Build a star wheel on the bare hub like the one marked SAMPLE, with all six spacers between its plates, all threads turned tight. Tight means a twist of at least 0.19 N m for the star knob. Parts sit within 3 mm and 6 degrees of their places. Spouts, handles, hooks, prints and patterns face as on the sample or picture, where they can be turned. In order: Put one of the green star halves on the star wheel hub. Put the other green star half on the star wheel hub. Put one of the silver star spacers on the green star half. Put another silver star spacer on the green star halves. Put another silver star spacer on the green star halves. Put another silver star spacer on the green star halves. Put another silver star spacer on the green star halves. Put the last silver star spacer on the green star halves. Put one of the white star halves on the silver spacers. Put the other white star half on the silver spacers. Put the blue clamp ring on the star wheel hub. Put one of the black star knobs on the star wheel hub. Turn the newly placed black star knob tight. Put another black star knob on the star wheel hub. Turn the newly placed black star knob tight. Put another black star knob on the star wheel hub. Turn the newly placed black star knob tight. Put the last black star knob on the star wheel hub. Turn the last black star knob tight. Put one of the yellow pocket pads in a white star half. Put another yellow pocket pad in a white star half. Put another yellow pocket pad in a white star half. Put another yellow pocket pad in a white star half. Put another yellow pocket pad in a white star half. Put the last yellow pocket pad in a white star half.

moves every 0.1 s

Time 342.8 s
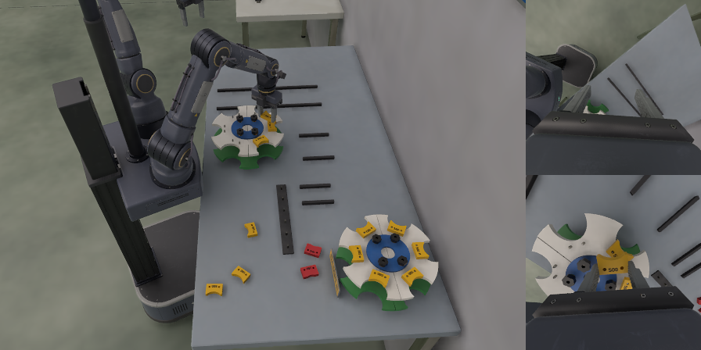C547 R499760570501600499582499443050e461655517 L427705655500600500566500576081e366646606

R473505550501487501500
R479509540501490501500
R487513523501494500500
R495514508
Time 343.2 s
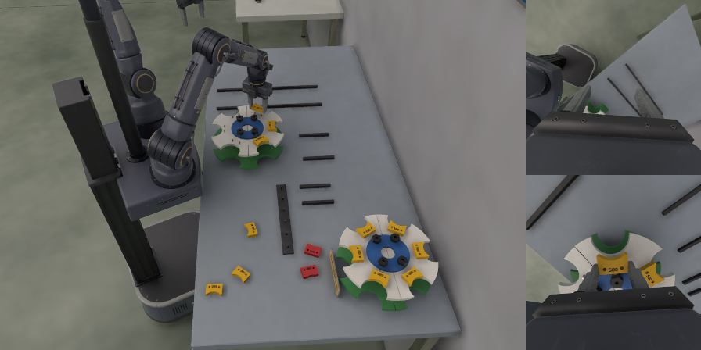C547 R491765585500600499589499454050e460660529 L427705655500600500566500576081e366646606

R499509501
R500502499500500500500
hold
hold
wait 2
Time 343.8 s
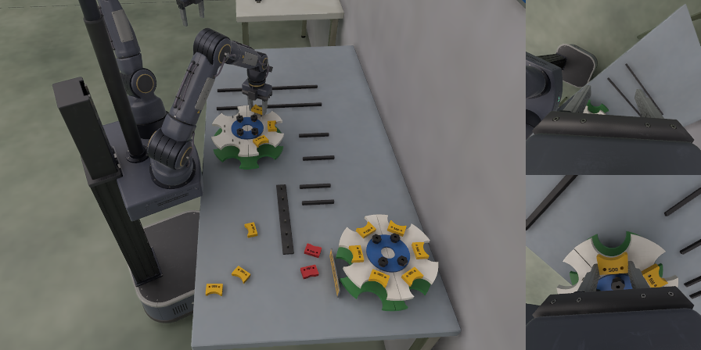C547 R491767585500600499589499454050e460661530 L427705655500600500566500576081e366646606

R500500497
R500500496
R500499497
hold
hold
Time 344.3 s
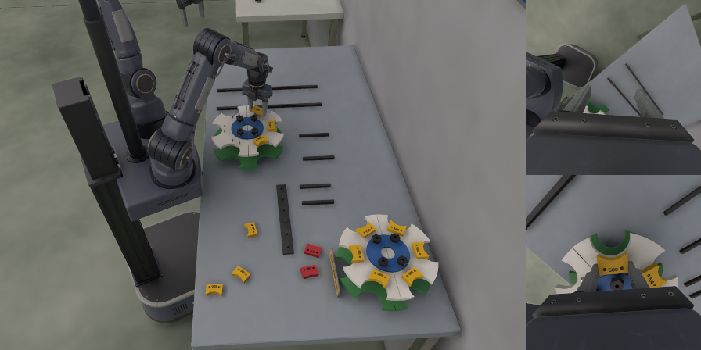C547 R492767584500600499589499454050e460661530 L427705655500600500566500576081e366646606

hold
R499501499
R499503499
R500504499
R500504499
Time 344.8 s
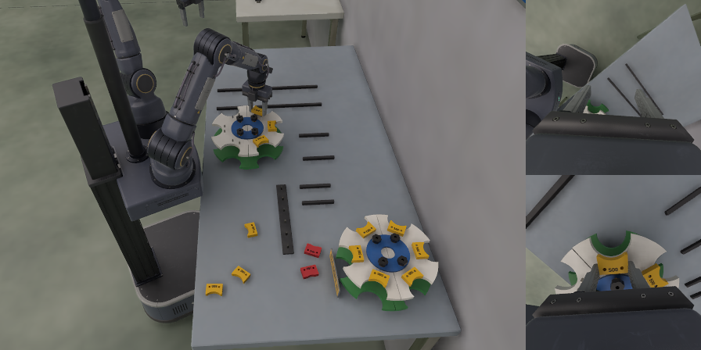C547 R491768584500600499589499454050e460662530 L427705655500600500566500576081e366646606

R500505499
R499505499
R500505499
R500506499
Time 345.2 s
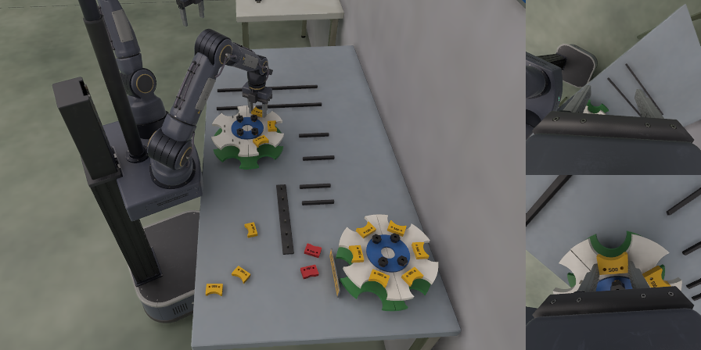C547 R491770584500600499589499454050e461663531 L427705655500600500566500576081e366646606

R500506499
R500506499
R500508499
R500510499
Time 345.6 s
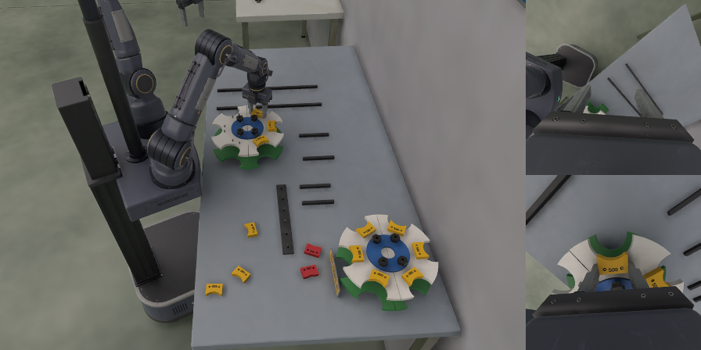C547 R491771584501600500589499454050e461663532 L427705655500600500566500576081e366646606

R500500499500500500500
hold
hold
hold
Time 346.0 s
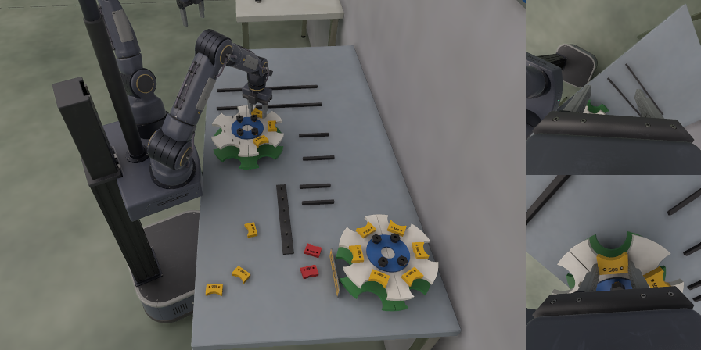C547 R491771584500600499589499454050e461663531 L427705655500600500566500576081e366646606

hold
hold
R500499499
R500498499
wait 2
R500499499
R500500499500499500511
hold
R500500499500500500500
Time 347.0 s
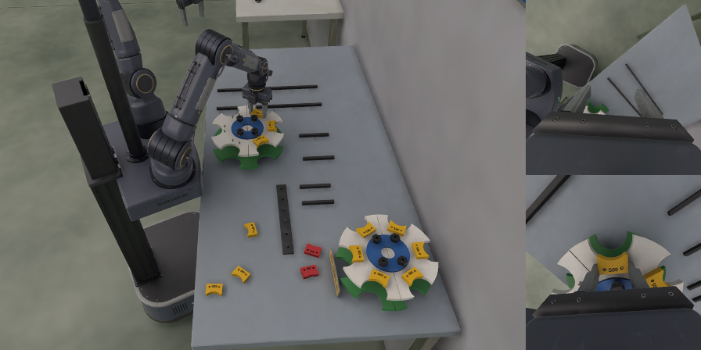C547 R491771584500600499589499454050e461663531 L427705655500600500566500576081e366646606

hold
hold
hold
R499490498
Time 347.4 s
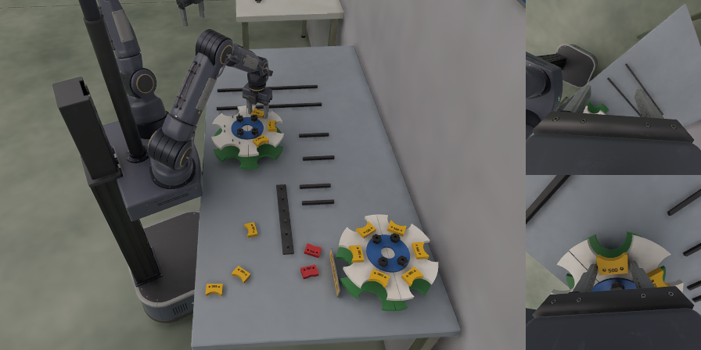C547 R491771584500600499589499454061e461663531 L427705655500600500566500576081e366646606

R500480496500500500504
R503475481
R507477464500501500500
R510484449500502500500
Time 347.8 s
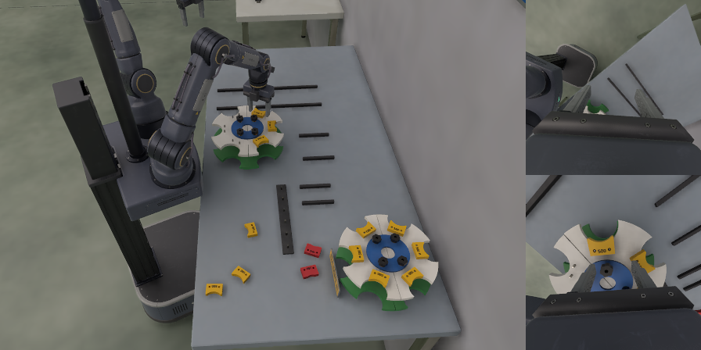C547 R494761574500600500588499453065e460657522 L427705655500600500566500576081e366646606

R510492441500502500500
R509497436500502500500
R507500437500502500500
R506502436500502500500
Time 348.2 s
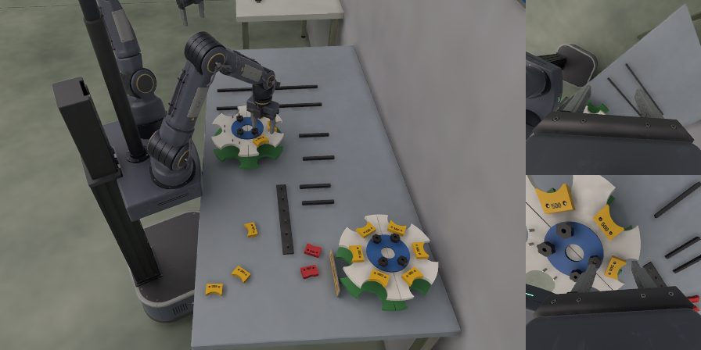C547 R497760547500600500587500450065e459650504 L427705655500600500566500576081e366646606

R505504439
R503506437499502500500
R502508437499502500500
R500510440500502500500
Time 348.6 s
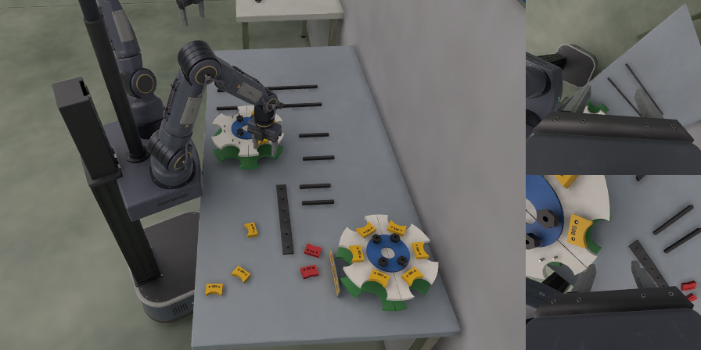C547 R499763520500600500586500448065e456648488 L427705655500600500566500576081e366646606

R499512438500502500500
R497513440500502500500
R495513440499502500500
R494513439499502500500
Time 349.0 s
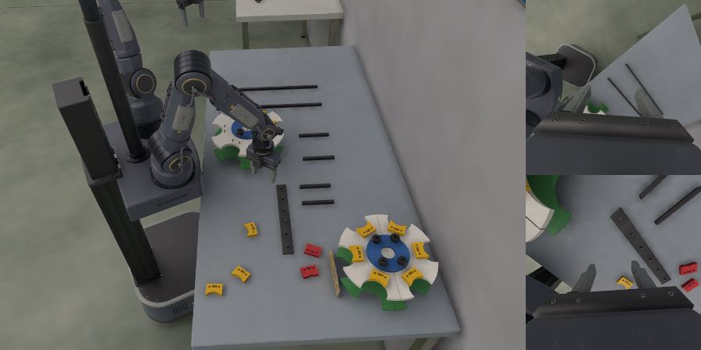C547 R497769493500600500584500446065e453648476 L427705655500600500566500576081e366646606

R493514441
R491514440500502500500
R490514441
R489514441499502500500
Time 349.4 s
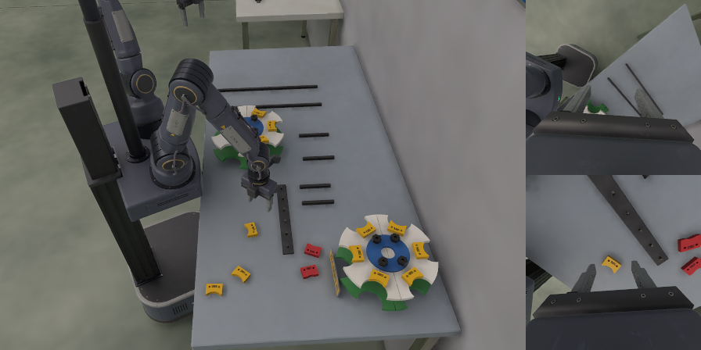C547 R493776467500600501583501444065e453649469 L427705655500600500566500576081e366646606

R487515440
R485515441499502500500
R484516441
R483518441500501500500
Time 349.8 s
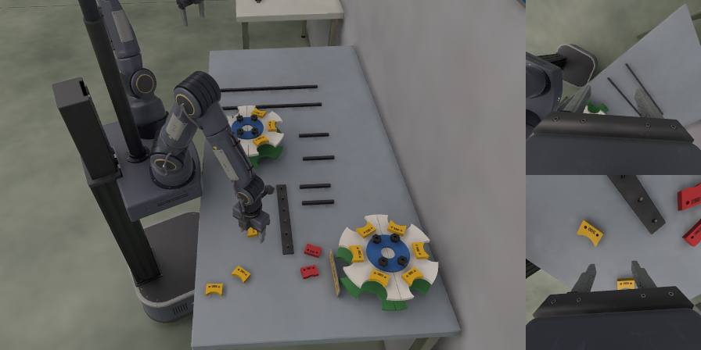C547 R487783441500600500581500441065e457653462 L427705655500600500566500576081e366646606

R482519443500502500500
R482519448
R484517458
R489515474499501499500
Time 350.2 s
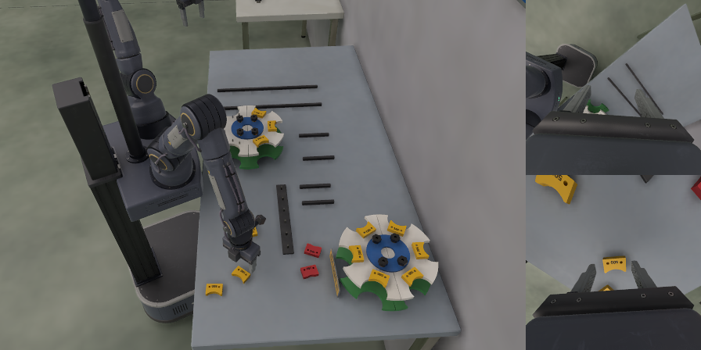C547 R480791421500600501580500440065e461661450 L427705654500600500566500576081e366646606

R494514488
R498508497
hold
hold
hold
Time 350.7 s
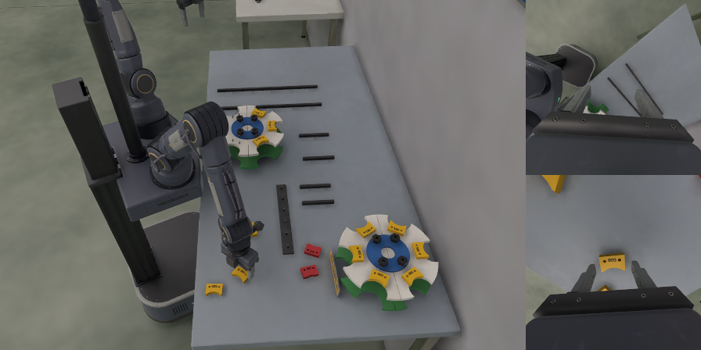C547 R479794419500600500579500439065e462664447 L427705654500600500566500576081e366646606

hold
hold
R499499502
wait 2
R499500500
hold
R499500500
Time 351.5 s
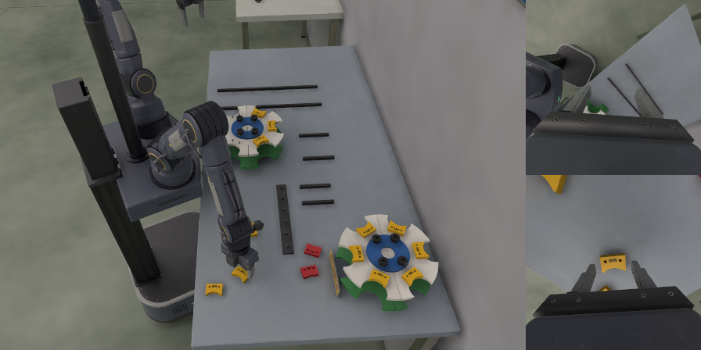C547 R479794420500600500579500439065e462664447 L427705654500600500566500576081e366646606

R499503500
R499508500
R499512500
R499514500
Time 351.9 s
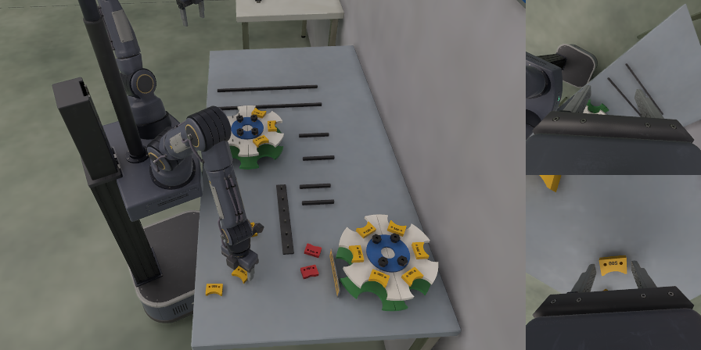C547 R479798420500600500579500439065e464666445 L427705655500600500566500576081e366646606

R499512500
R499508500
R499503500500500500500
R499500500
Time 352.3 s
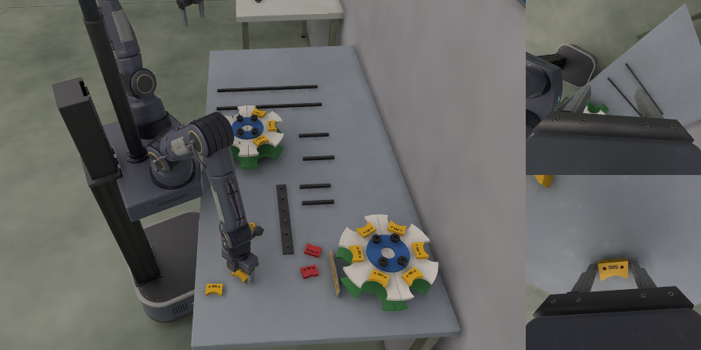C547 R479801420500600500579500439065e465669443 L427705655500600500566500576081e366646606

R499499500500500500473
hold
hold
hold
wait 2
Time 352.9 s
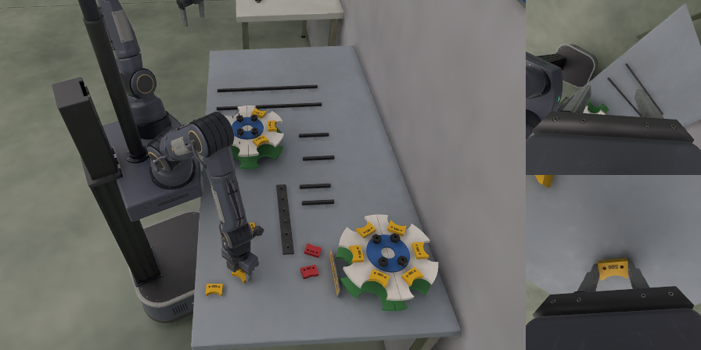C547 R479801420500600500579500439050e465669443 L427705654500600500566500576081e366646606

hold
hold
R499490500
R500479502
R505468512500502500500
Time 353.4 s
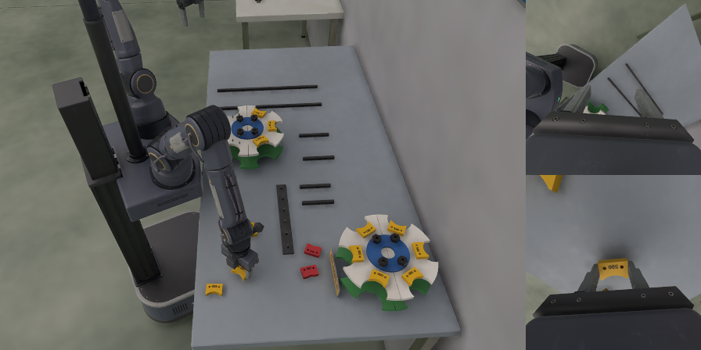C547 R479795421500600500579500439050e463666445 L427705654500600500566500576081e366646606

R511463525500504500500
R516466540500506500500
R518474551500508501500
R518480555501509500500e493484530
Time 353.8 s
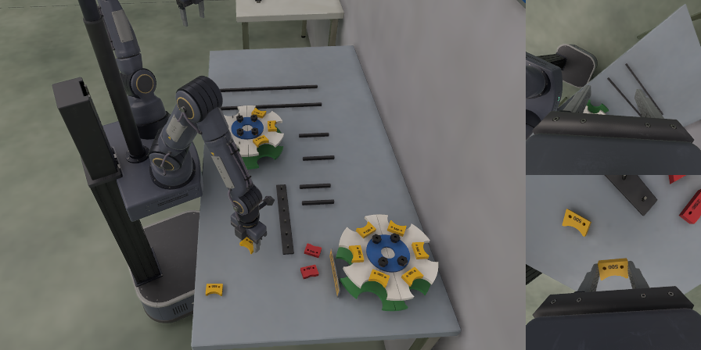C547 R487782439500600499573500431050e458655459 L427705655500600500566500576081e366646606

R517483557501509500500e493486526
R514485557501509500500
R511485556500509500500
R508485556500510500500
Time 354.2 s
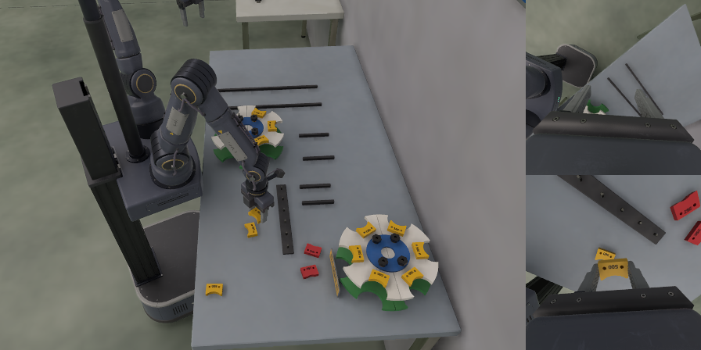C547 R493775463500600499562500422050e455649469 L427705655499600500566500576081e366646606

R505486556501510500500
R502487555501510499500
R499487554501510499500
R496487554501509500500
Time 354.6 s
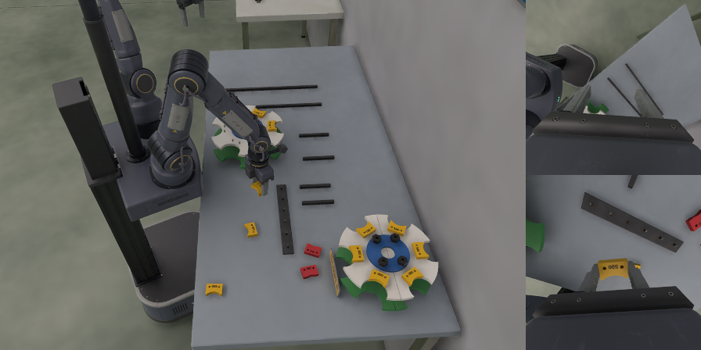C547 R494770488501600499550499414050e451647475 L427705655499600500566500576081e366646606

R493487553501509500500
R490488553501510500500
R487488552501510500500
R484488552501510500500
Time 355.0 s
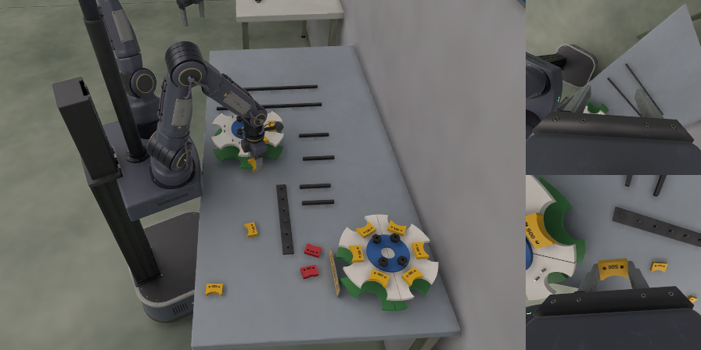C547 R489764511501600499537499407050e449645482 L427705655499600500566500576081e366646606

R480489551500509500500
R478491550500509500500
R475492550501510500500e490498527
R471493550501510501500
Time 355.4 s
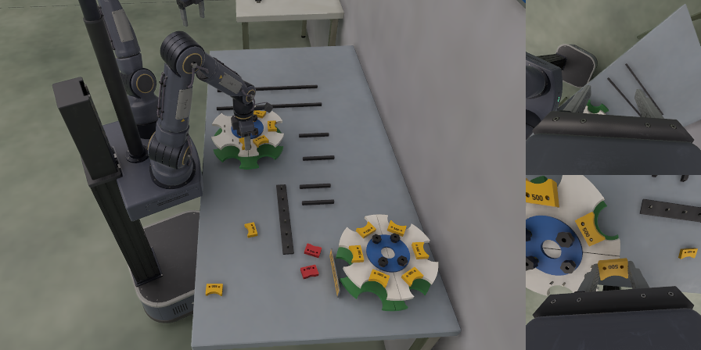C547 R479761534501600499524499403050e445644493 L427705655499600500566500576081e366646606

R469495548501509501500
R466499548501509500500
R465502547501509500500
R464506543501509500500
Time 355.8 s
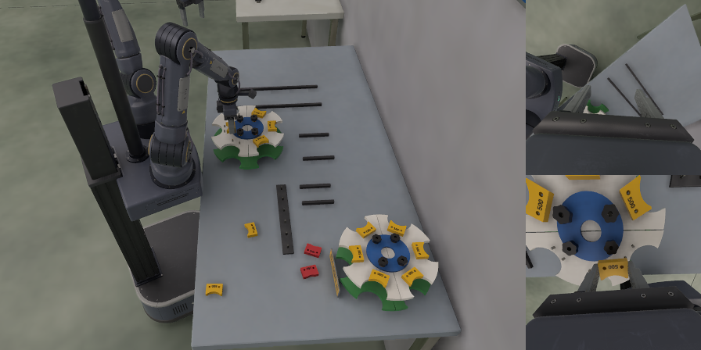C547 R465761555501600499510499401050e439644507 L427705655500600500566500576081e366646606

R469510535501507500500
R480513522501505501500
R491513508
R498508501
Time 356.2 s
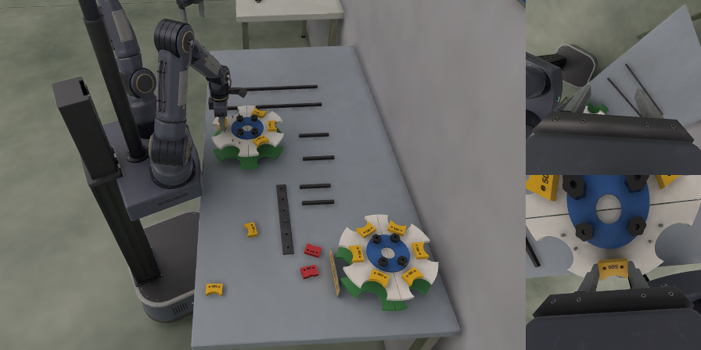C547 R457766564500600499504499400050e436647518 L427705655500600500566500576081e366646606

hold
hold
hold
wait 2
R500500497
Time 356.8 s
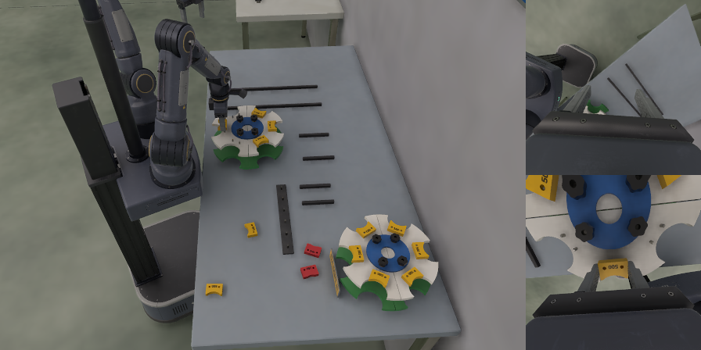C547 R458767564500600500504500400050e436647519 L427705655500600500566500576081e366646606

hold
hold
R500499498
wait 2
R499501498500500499500
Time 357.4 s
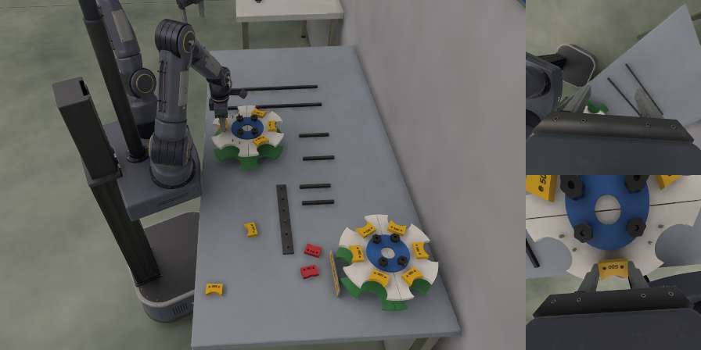C547 R458767563500600500504500400050e437647518 L427705655500600500566500576081e366646606

R499503498
R499504499
R499505499
R499505498
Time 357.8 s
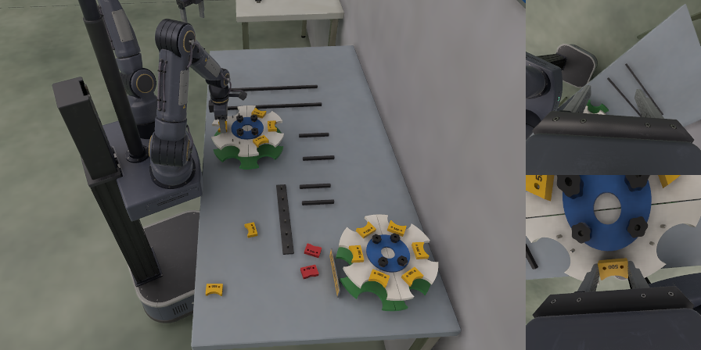C547 R458769563501600500504500400050e436648520 L427705655500600500566500576081e366646606

R499505498
R499506498
R499506499
R499507499
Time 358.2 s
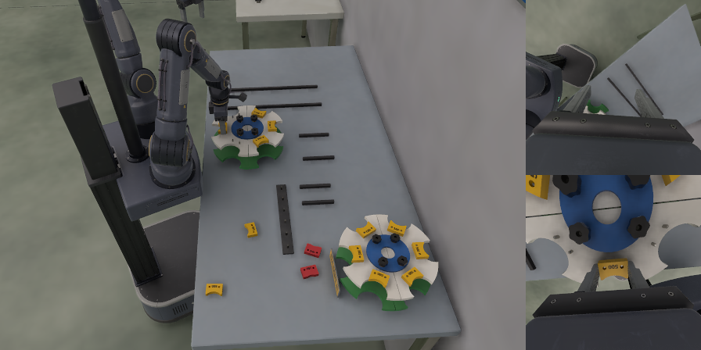C547 R458771563501600499504499400050e437649522 L427705655500600500566500576081e366646606

R499507498
R499508498
R499511498
R500500499
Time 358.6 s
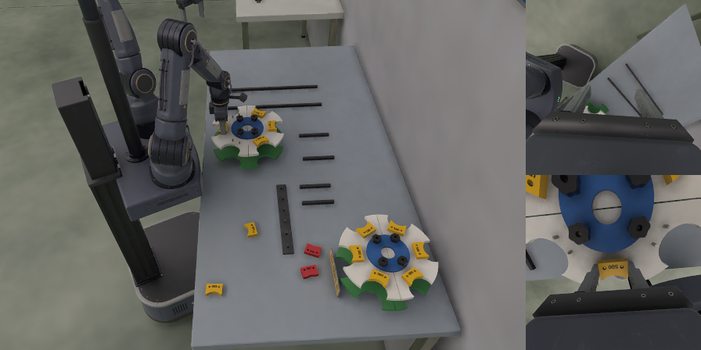C547 R458771563500600499504499400050e438649522 L427705655500600500566500576081e366646606

hold
hold
hold
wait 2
R499499498
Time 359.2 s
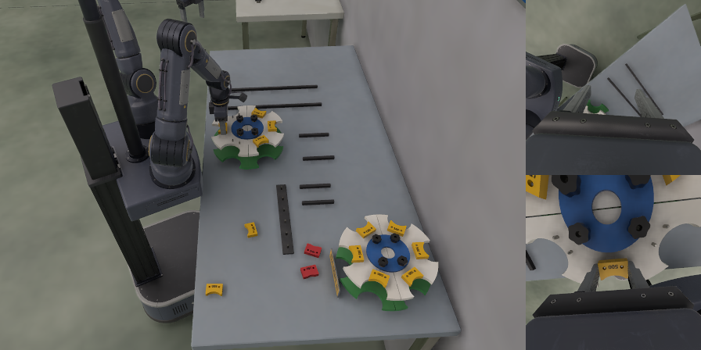C547 R458771563500600499504499400050e437649522 L427705655500600500566500576081e366646606

R499498498
hold
hold
R499499498
R499500498499500500511
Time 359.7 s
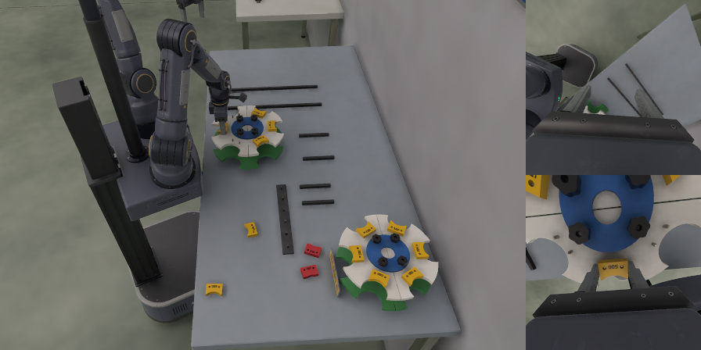C547 R458771563501600500504500400050e437649522 L427705655500600500566500576081e366646606

hold
hold
hold
hold
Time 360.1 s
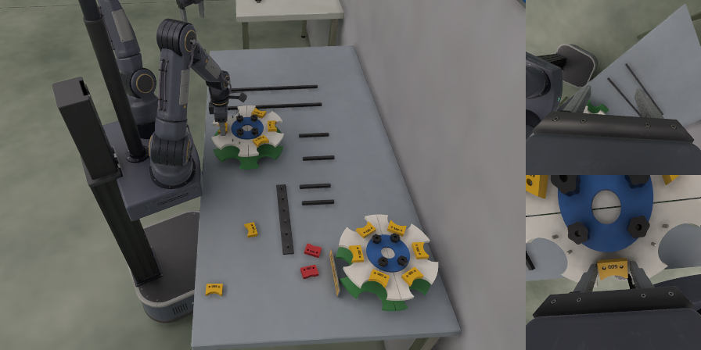C547 R457771563501600499504499400061e437649522 L427705655500600500566500576081e366646606

R500500499
hold
hold
hold
R499490499
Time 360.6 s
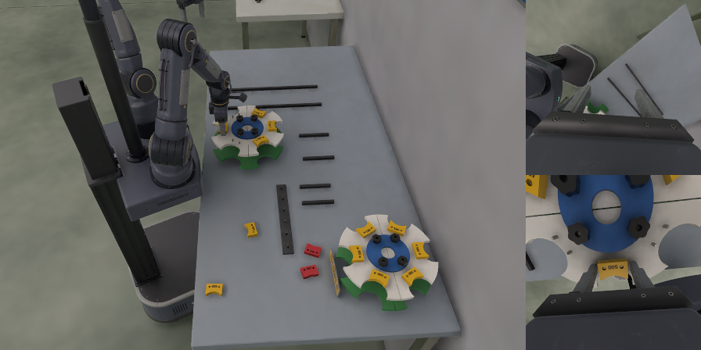C547 R458771563501600499504499400061e437649522 L427705655500600500566500576081e366646606

R501480496501500500504
R512477484501499500500
R524478470500498500500
R532485458500497500500
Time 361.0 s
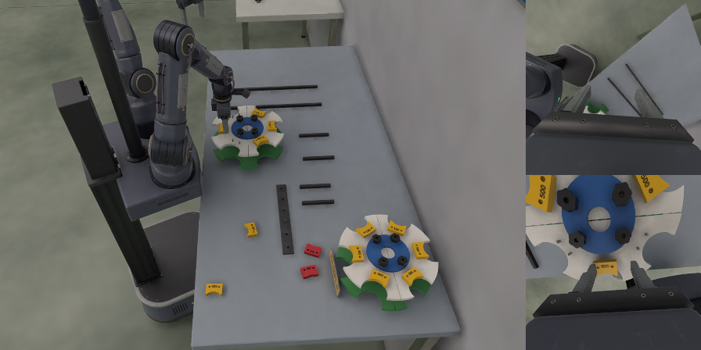C547 R463762557501600500506500400065e438645510 L427705655500600500566500576081e366646606

R534493451500497500500
R532499448500497500500
R530502446499497500500
R525505445499497499500
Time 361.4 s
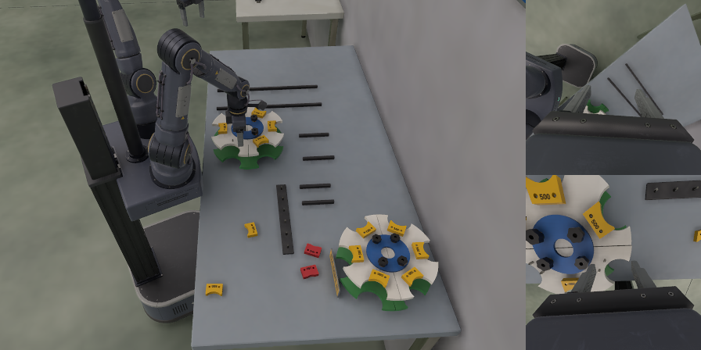C547 R477761535500600500510500401065e444644494 L427705655500600500566500576081e366646606

R522508445500496499500
R519513445500496500500
R516517446499497500500
R512521445499497499500
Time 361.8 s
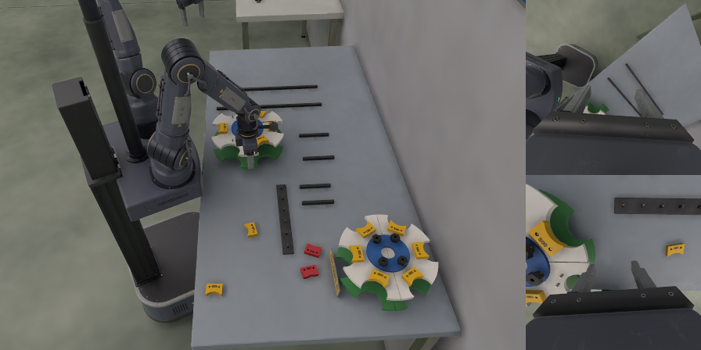C547 R485766511500600500516500401065e447645484 L427705655500600500566500576081e366646606

R509525445500497499500
R506526446500497500500
R504528444499497500500
R500528444499497500500
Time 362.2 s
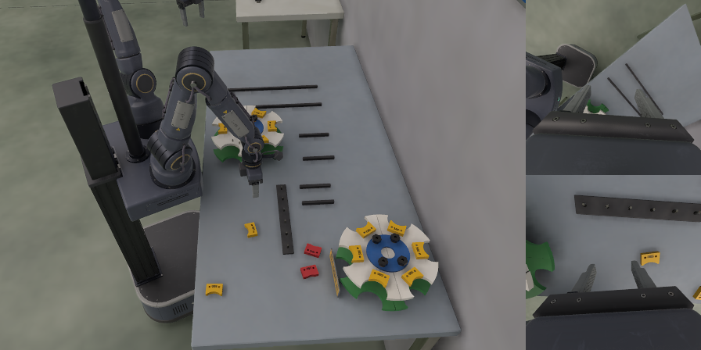C547 R488778487500600500520500402065e456648479 L427705655500600500566500576081e366646606

R498528445499497499500
R496527450500497499500
R495525457500498500500
R495520473
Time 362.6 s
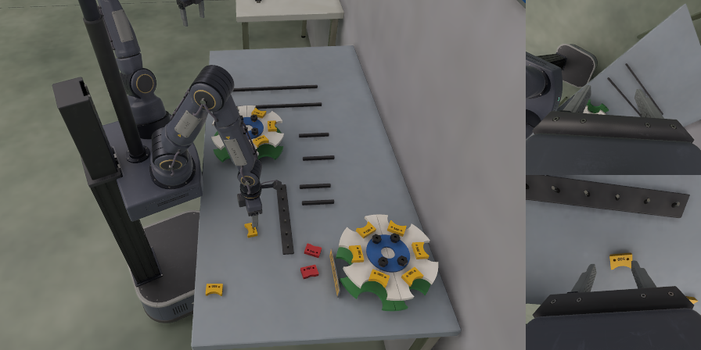C547 R487790466500600501524501403065e466656469 L427705655500600500566500576081e366646606

R497515488
R498509496
hold
hold
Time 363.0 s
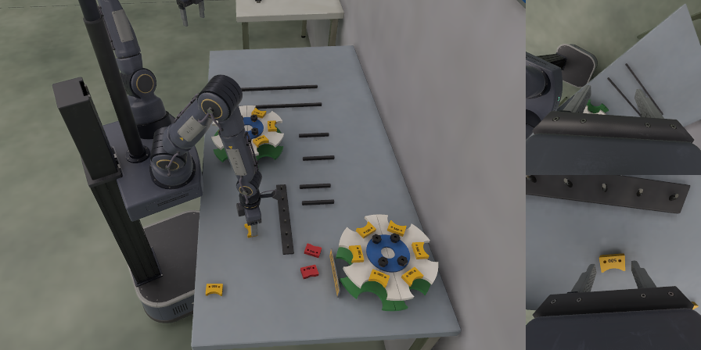C547 R486794463500600500524500403065e470659466 L427705655500600500566500576081e366646606

hold
hold
R499499500500499500500
R499499501
hold
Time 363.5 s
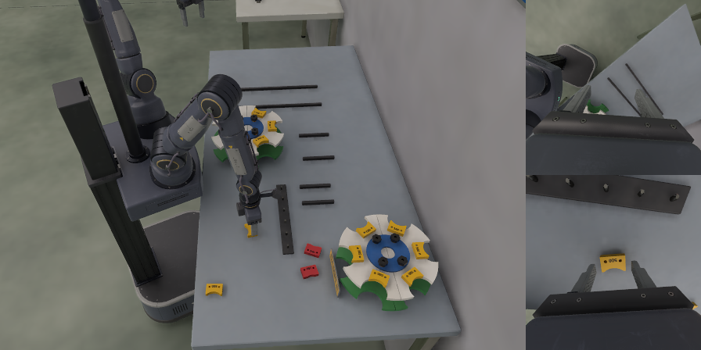C547 R486794463500600500525500403065e470659467 L427705655500600500566500576081e366646606

hold
hold
R498504500
R498508500500501500500
R499512500
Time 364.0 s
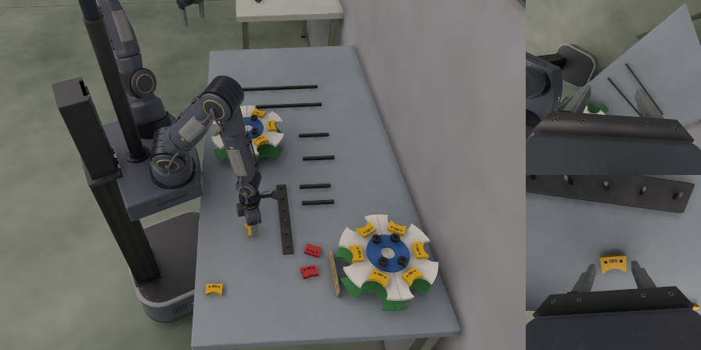C547 R486796463500600500525500403065e472660466 L427705655500600500566500576081e366646606

R499514500
R499512499
R500508499
hold
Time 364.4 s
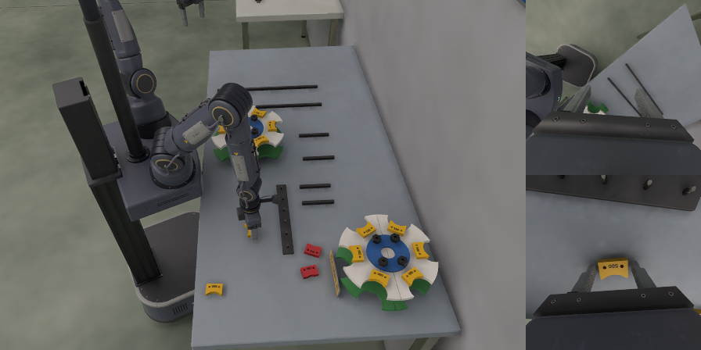C547 R486801463500600500524500403065e477665465 L427705655500600500566500576081e366646606

R499500500
R499500500500500500473
hold
hold
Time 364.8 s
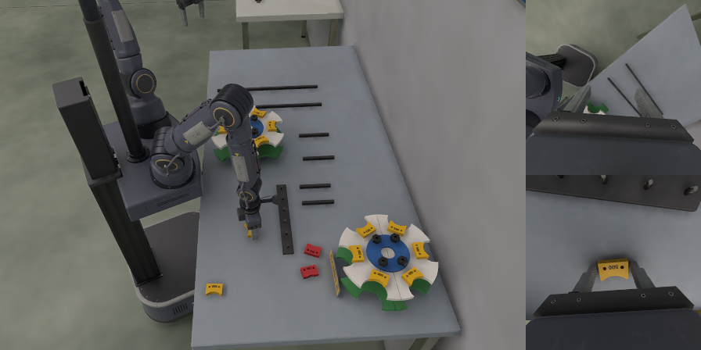C547 R486802463500600500524500403055e477665465 L427705655500600500566500576081e366646606

hold
hold
hold
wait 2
R499490499
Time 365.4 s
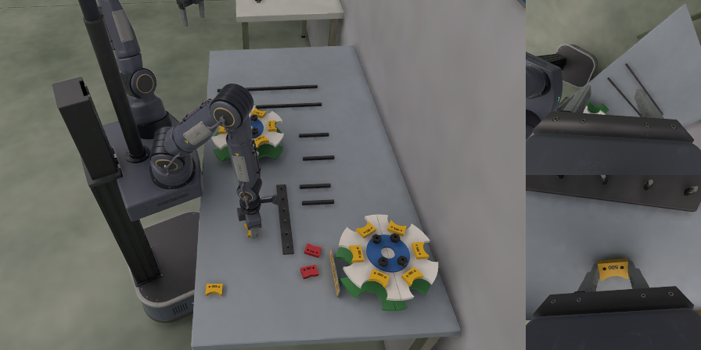C547 R486801463499600500524500403050e477665465 L427705655499600500566500576081e366646606

R499479501
R502468510500497499500
R505460520500494500500
R508461535500491500500
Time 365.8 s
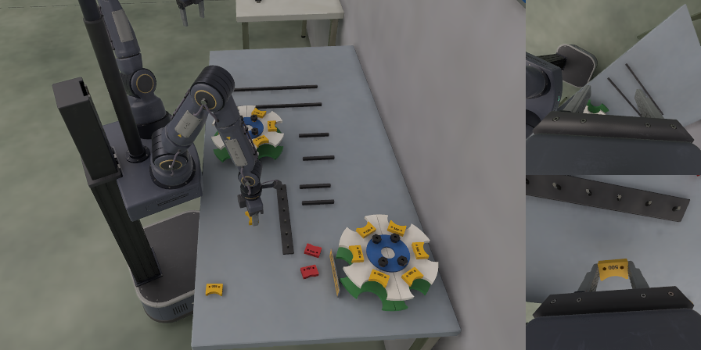C547 R488786469500600500530500405050e466655470 L427705655499600500566500576081e366646606

R510467546500488500500
R508473551500486500500
R505475552500485500500
R501476552500484500500
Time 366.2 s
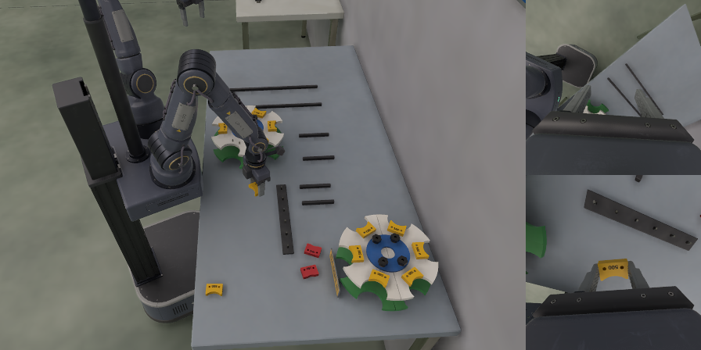C547 R491774492500600499550499414050e456648478 L427705655499600500566500576081e366646606

R497478551501485500500
R492479550501485500500
R488480549501485500500
R483484549500484500500
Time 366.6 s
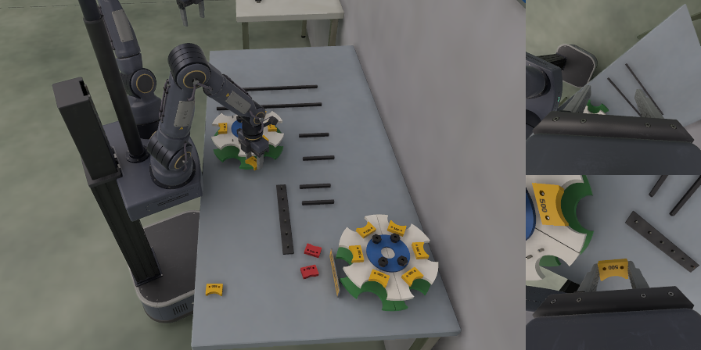C547 R488766514500600499569499427050e451646481 L427705655499600500566500576081e366646606

R479488550500484501500
R474492550501484501500
R470496547501485500500
R469500542501486500500
